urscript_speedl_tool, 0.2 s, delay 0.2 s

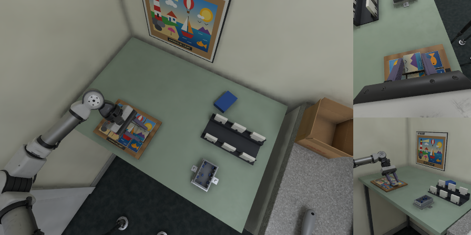R -157 667 191, 60 72 -35, -50 0 -87, 47. Base. Camera 1561, -1 93 36, 100 1 0

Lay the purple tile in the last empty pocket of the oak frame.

speedl(in_tool([-0.019, 0.001, 0.019, 0.00, 0.00, 0.00]), a=5)
rq_move(172)
set_base([0.000, 0.000, 0.00])
